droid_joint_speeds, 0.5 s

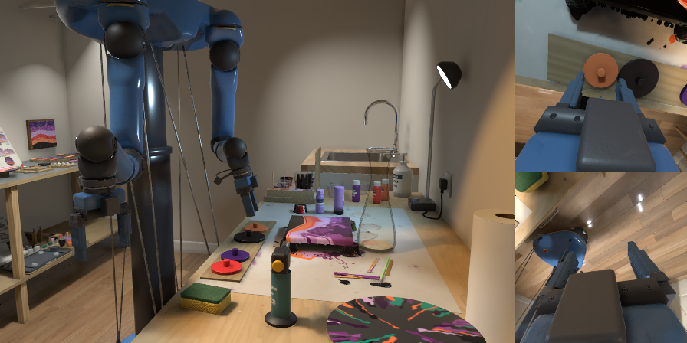R joints 45 9 104 0 -113 -45, 363 -499 132, 0 0 -100, 1 -100 0, 94. L joints -40 -25 124 -14 -94 67, 286 113 75, 23 12 -97, 48 -88 0, 60. Torso joints 757. Base. Camera 1138 -967 426, -60 78 -15, 79 61 -1

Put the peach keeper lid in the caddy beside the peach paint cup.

[0.00, 0.00, 0.00, 0.00, 0.00, 0.00, 0.00, 0.06, 0.01, -0.14, 0.01, 0.14, -0.03, 0.60, 0.000, 0.000, 0.000, 0.000]
